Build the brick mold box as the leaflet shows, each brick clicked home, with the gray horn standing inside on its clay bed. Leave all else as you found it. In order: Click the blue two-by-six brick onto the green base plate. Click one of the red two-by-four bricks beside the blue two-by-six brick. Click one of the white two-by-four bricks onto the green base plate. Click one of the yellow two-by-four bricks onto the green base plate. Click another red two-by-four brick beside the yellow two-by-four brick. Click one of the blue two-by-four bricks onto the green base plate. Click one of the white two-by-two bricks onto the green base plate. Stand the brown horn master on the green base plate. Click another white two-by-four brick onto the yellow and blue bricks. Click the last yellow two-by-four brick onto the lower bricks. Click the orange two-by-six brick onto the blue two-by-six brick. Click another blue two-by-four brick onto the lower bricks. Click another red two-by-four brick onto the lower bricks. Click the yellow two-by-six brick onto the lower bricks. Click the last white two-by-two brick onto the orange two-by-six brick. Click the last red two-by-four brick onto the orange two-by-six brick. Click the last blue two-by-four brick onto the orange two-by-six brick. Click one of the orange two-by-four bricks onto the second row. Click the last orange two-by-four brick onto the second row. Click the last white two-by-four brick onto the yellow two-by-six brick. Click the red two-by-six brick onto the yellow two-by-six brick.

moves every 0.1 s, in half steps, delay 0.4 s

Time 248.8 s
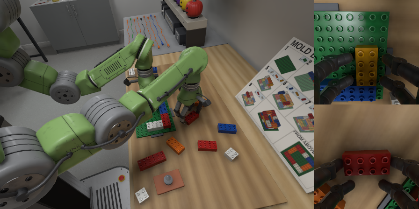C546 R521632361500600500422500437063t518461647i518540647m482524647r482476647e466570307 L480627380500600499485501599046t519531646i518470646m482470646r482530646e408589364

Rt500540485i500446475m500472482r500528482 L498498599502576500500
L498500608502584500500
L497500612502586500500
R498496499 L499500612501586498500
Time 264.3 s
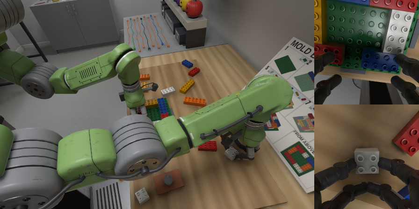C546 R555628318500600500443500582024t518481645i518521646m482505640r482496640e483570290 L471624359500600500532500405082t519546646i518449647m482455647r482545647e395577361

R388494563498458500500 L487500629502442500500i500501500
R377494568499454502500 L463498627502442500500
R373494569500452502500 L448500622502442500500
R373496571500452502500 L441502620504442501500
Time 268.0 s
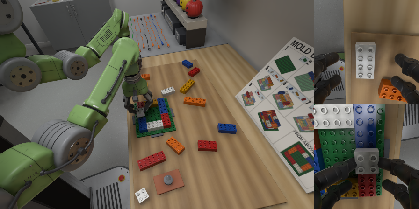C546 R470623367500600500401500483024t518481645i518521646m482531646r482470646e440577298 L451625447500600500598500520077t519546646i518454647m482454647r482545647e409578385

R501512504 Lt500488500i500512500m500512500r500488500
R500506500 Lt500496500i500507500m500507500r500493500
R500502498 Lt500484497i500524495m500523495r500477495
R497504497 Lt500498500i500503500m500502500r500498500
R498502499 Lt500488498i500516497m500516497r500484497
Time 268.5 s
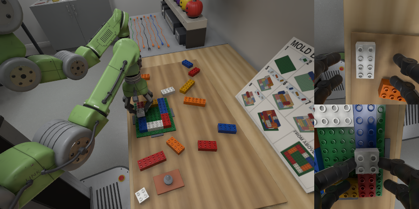C546 R470625367500600500401500483024t518481645i518521646m482533646r482467646e440578298 L451625447500600500598500520068t519542646i518458647m482458647r482542647e409578385

Lt500505501i500491502m500491502r500509502
R500502498 Lt500504501
hold
R499502496
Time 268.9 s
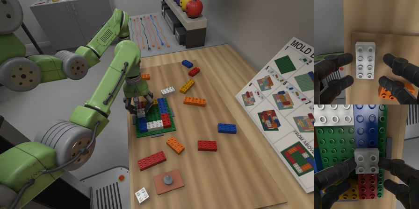C546 R470626368500600500401500483024t518481645i518521646m482533646r482467646e440579298 L451625447500600500598500520036t519528645i518476645m482476645r482524645e409578385

hold
hold
R500498498
R500500498
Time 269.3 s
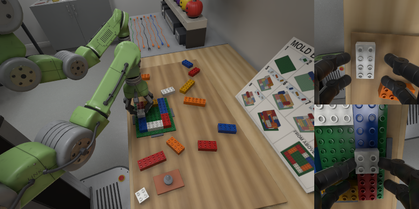C546 R470627368500600500401500483024t518481645i518521646m482533646r482467646e440579298 L451625447500600500598500520047t519532646i518469646m482468647r482531647e409578385

R500508498
R500518498
R498516499500500498500
R500512498
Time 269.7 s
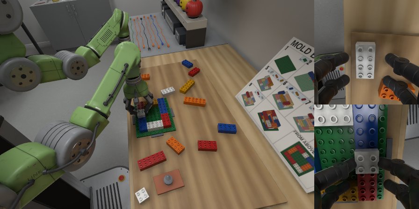C546 R470627368500600500401500483024t518481645i518521646m482533646r482467646e440579298 L451625447500600500598500520049t519533647i518467647m482467647r482533647e409578385

R499510496500500500500
R499514496
R499518496
R499520494
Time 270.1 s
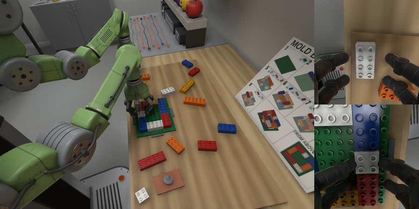C546 R470630368500600499401500483024t518481645i518521646m482533646r482467646e440580298 L451625447500600500598500520049t519533647i518467647m482467647r482533647e409578385

R499516494
hold
hold
R499510496t500518493i500472489
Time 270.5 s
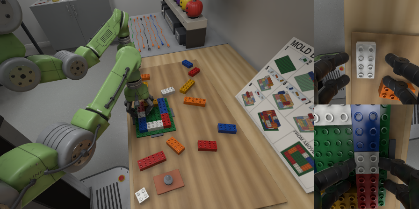C546 R470631368500600499401500483024t518481645i518521646m482533646r482467646e440581298 L451625447500600500598500520049t519533647i518467647m482467647r482533647e409578385

R499504496t500501500i500499500
R499502496t500499500i500501500m500501500r500499500
Rt500499500i500501500m500502500r500498500
Rt500499500i500501500m500503500r500497500
R499500496m500501500r500499500
Rm500499500
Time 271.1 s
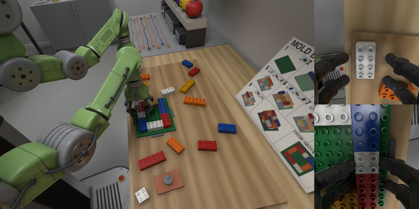C546 R470631368500600499401500483025t519480645i518521646m482533646r482467646e440581299 L451625447500600500598500520049t519533647i518467647m482467647r482533647e409578385

R500498498t500500499m500497500
R500494498m500496500
R500486498m500495500
R500476498i500499500r500501500
R499470496500502500500m500497500r500503500
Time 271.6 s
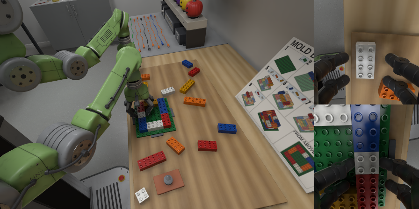C546 R470631368500600499401500483030t518478646i518524646m482535646r482466646e440581298 L451625447500600500598500520049t519533647i518467647m482467647r482533647e409578385

R504472484500508500500t500498501i500501500r500504500
R512478466500518500500t500494501i500504500r500505500
R525484436500536500500i500505500r500503500
R537488408500552500500
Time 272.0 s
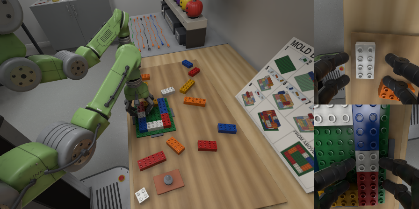C546 R471628368500600499401500483031t518478645i518525646m482530646r482466646e440580298 L451625447500600500598500520049t519533647i518467647m482467647r482533647e409578385

R547488389500564500500e489502433
R550488378498570500500t500499500
R552490376498574500500
R554492375498574500500
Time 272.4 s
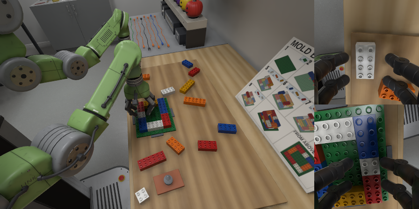C546 R472624363500600500400500493035t518475646i518526646m482529646r482470646e440579294 L451625448500600500598500520049t519533647i518467647m482467647r482533647e409578385

R554490375498574499500e479492456 Le500502500
R552490376498572499500e481486464 Le500504500
R549494383498568500500
R544500394498562500500
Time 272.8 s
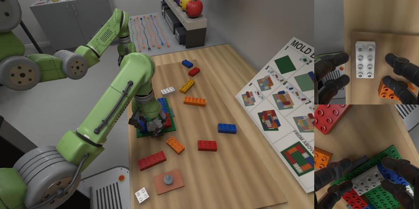C546 R482621340500600500408500539041t518472646i518529646m482529646r482471646e437580279 L451625447500600500598500520049t519533647i518467647m482467647r482533647e409578385

R535500417498550499500
R526500438498536499500
R515502459498522499500
R507504478498512499500
